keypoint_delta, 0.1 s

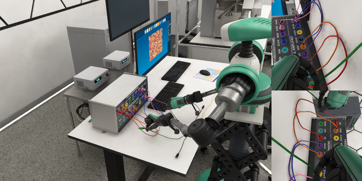R 169 953 1458, -47 64 61, -86 -18 -47, 0, tips 18 39 107, 19 52 108, 7 45 63, -10 43 56, -22 42 51. L -1 960 1257, -80 60 0, -2 -3 -100, 0, tips 18 -40 107, 21 -51 108, 7 -45 63, -10 -43 56, -22 -42 51. Base. Camera 1031, -3 48 88, 100 6 0

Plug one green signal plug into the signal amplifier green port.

R478504495470497482474496477t501509495i502492495m500499501r500499500l501499500 L481504497496498525501498524t501491495i500508495r500500500l500500500 B500500500
